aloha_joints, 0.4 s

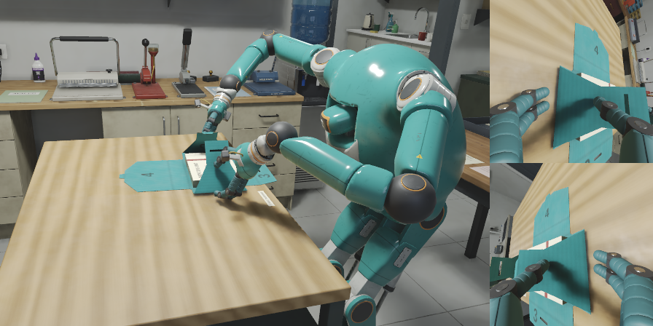R joints 70 98 -69 125 -95 16 -28, 496 -235 888, 52 56 -65, -4 -74 -67, 66, tips 0 -42 146, 12 41 147, -12 42 146. L joints 59 60 -38 120 -116 52 -18, 517 75 888, 43 -63 -65, -5 -74 68, 66, tips 0 42 145, 12 -41 147, -12 -41 147. Torso joints 422. Base. Camera 778 1070 1335, -29 -89 -36, -95 30 4
[1.021, 1.051, -0.661, 2.101, -2.027, 0.910, -0.319, 0.52, 0.000, 0.042, 0.145, 0.012, -0.041, 0.147, -0.012, -0.041, 0.147, 1.227, 1.715, -1.201, 2.179, -1.653, 0.286, -0.490, 0.53, 0.000, -0.042, 0.146, 0.012, 0.041, 0.147, -0.012, 0.042, 0.146, 0.422, 0.000, 0.000, 0.000]

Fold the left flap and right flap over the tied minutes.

[1.017, 1.030, -0.667, 2.123, -2.100, 0.924, -0.268, 0.53, 0.000, 0.042, 0.146, 0.012, -0.041, 0.147, -0.012, -0.041, 0.146, 1.203, 1.707, -1.184, 2.204, -1.855, 0.284, -0.297, 0.53, 0.000, -0.042, 0.146, 0.012, 0.041, 0.147, -0.012, 0.041, 0.146, 0.422, 0.000, 0.000, 0.000]
